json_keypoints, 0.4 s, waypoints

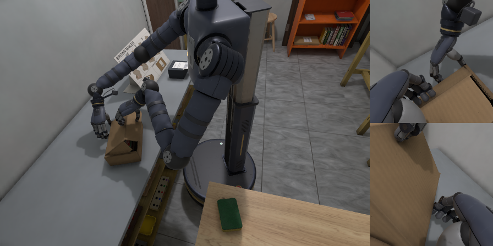R 592 -40 821, -6 15 -99, 14 98 14, 73, tips 14 3 125, 21 91 126, 4 90 125, -13 91 122, -28 92 108. L 449 15 921, 20 -2 -98, -98 7 -20, 47, tips 15 -15 124, 21 -77 125, 4 -78 125, -13 -78 121, -28 -80 109. Base. Camera 229 726 1583, -4 -68 -73, -98 18 -12
{"right": {"points": [600.2, -57.2, 939.9, 586.1, -85.0, 815.1, 598.8, 5.9, 827.8], "thumb": [14.1, 3.0, 124.6], "index": [20.9, 91.1, 125.5], "middle": [3.7, 90.4, 125.1], "ring": [-12.8, 90.9, 121.8], "little": [-28.0, 92.2, 108.2]}, "left": {"points": [425.3, 17.1, 1038.5, 416.5, 17.5, 914.2, 482.1, 13.1, 927.6], "thumb": [14.6, -15.3, 124.2], "index": [21.2, -77.2, 125.0], "middle": [3.9, -77.6, 125.2], "ring": [-12.5, -77.5, 121.3], "little": [-27.8, -79.5, 109.2]}, "base": [0.0, 0.0, 0.000]}

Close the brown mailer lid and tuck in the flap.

{"right": {"points": [600.5, -56.9, 939.0, 586.1, -84.8, 814.2, 598.9, 6.5, 827.0], "thumb": [15.2, 2.3, 123.9], "index": [21.1, 91.4, 125.8], "middle": [3.8, 90.4, 125.1], "ring": [-12.8, 91.4, 121.6], "little": [-27.5, 91.7, 108.6]}, "left": {"points": [451.3, 16.6, 1005.7, 447.4, 16.4, 882.3, 504.3, 12.6, 894.3], "thumb": [14.9, -19.4, 124.3], "index": [21.2, -76.3, 125.0], "middle": [4.0, -76.5, 125.0], "ring": [-12.5, -72.5, 121.3], "little": [-27.8, -74.5, 109.2]}}
